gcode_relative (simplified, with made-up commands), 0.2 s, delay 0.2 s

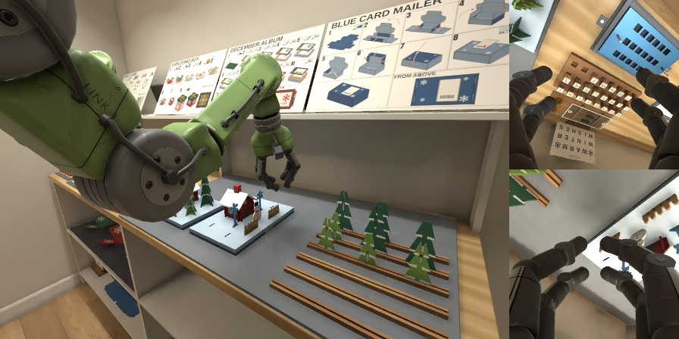R 514 -136 155, 32 4 -95, -68 70 -20, 12, tips 19 -14 146, 18 14 146, -18 14 146, -18 -14 147. L 412 465 235, 17 13 -98, -53 85 2, 85, tips 18 50 147, 18 -51 146, -18 -51 146, -18 51 146. Base. Camera 36 -446 348, 75 61 -27, 62 -78 -5

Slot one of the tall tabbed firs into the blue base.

T1 G91 G1 X10.3 Y-18.3 Z1.8 A-2.1 B3.1 C7.3 S11.4
T2 G91 G1 X0.0 Y0.0 Z0.0 A0.0 B0.0 C0.0 S84.5
